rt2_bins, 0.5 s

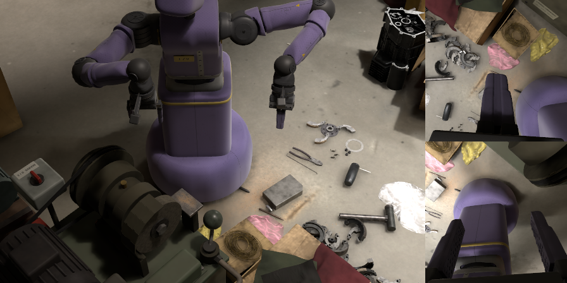R 427 -120 716, 0 0 -100, 0 -100 0, 68. L 371 266 621, 45 -6 -89, -27 -96 -7, 0. Camera 1548 83 1854, -67 -1 -74, 1 100 -2

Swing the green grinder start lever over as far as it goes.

0 128 128 128 128 128 128 0 190 97 73 130 102 111 255
